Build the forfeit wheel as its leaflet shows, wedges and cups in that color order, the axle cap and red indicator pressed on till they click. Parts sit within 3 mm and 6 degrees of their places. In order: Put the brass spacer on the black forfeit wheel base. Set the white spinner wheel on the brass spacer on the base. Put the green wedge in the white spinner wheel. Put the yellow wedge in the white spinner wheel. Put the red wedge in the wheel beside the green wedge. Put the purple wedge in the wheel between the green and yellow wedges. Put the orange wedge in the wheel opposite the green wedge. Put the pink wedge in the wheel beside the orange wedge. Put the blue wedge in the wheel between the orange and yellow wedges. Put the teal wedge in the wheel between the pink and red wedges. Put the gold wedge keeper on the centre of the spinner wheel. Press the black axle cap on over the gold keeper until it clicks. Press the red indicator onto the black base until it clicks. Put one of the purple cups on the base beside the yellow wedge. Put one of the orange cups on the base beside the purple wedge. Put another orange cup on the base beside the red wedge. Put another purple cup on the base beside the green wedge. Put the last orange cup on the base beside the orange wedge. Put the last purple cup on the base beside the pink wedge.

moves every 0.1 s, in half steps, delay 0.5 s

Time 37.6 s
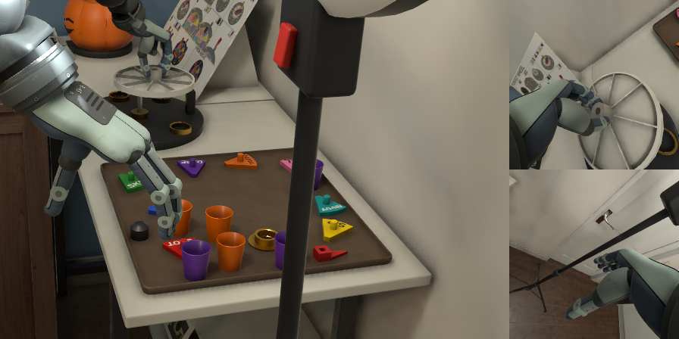C526 R477588406500600500600500491081t513490603i518589604m503590605r489590602e424532462 L457640651501600500431501428019t513478604i520445605m505446605r491464547e437540590

L498502496
hold
hold
hold
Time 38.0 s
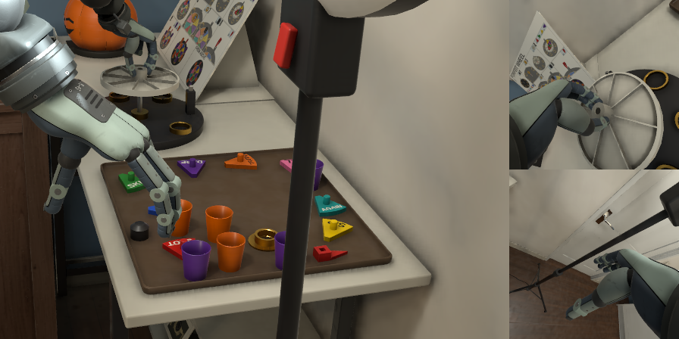C526 R477588407500600500600500490081t513490603i518589604m503590605r489590602e424532461 L453647657501600500431501428019t512478604i520445605m505446605r491464547e435546600

hold
hold
L498496496
hold
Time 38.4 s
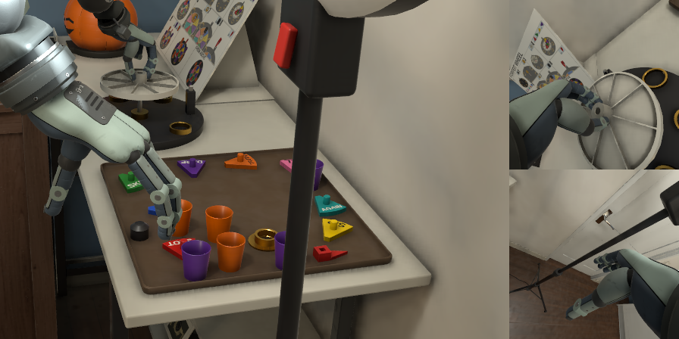C526 R477588406500600500600500490081t513490603i518589604m503590605r489590602e424532461 L453647657501600500431501428019t512478604i520445605m505446605r491464547e436546600

hold
hold
L498502498502494498500
L498506498504490496500
L498510498
